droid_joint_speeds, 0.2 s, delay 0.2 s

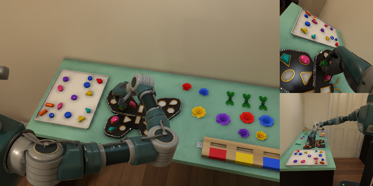R joints 66 46 -81 85 102 -51 -50, 561 -100 815, 2 3 -100, 23 97 3, 8, tips 15 31 125, 15 62 126, 7 45 63, -10 43 55, -22 42 51. Torso joints 667. Base. Camera -218 -618 1967, 57 31 -76, 44 -90 -4

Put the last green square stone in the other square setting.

[-0.03, -0.01, 0.00, -0.02, -0.01, 0.02, -0.02, 1.00, 0.000, 0.000, 0.000, 0.000, 0.000, 0.000, 0.000, 0.000, 0.000, 0.000, 0.000, 0.000, 0.000, 0.000, 0.000, 0.000, 0.000, 0.000, 0.00]
